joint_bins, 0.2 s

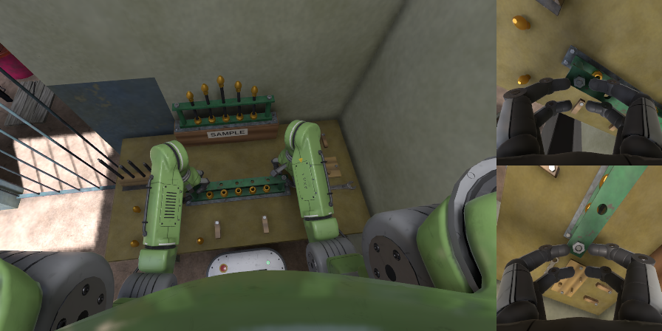R joints -2 -18 29 95 129 135 99, 400 -184 125, 0 0 -100, 84 54 0, 23, tips 18 -20 130, 18 20 130, -18 15 129, -18 -15 129. L joints -8 -30 45 89 134 129 -98, 376 157 125, 0 -1 -100, 50 -87 1, 23, tips 18 20 131, 18 -20 130, -18 -18 130, -18 18 130. Torso joints 836. Base. Camera 93 -7 881, 43 -5 -90, -11 -99 0

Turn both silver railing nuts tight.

125 127 138 117 130 125 52 49 128 128 128 128 128 128 128 128 128 128 128 128 125 139 115 133 124 133 210 49 128 128 128 128 128 128 128 127 129 128 129 129 128 128 128 128
